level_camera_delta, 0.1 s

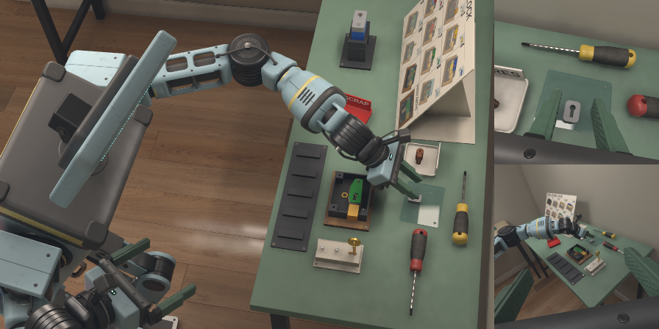R -235 1100 596, 70 29 65, 68 1 -74, 110. L 250 1456 972, 68 70 -22, -30 0 -95, 37. Base. Camera 2355, -7 81 59, 100 9 0

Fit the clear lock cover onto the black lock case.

R500500500 L500520500501500500500
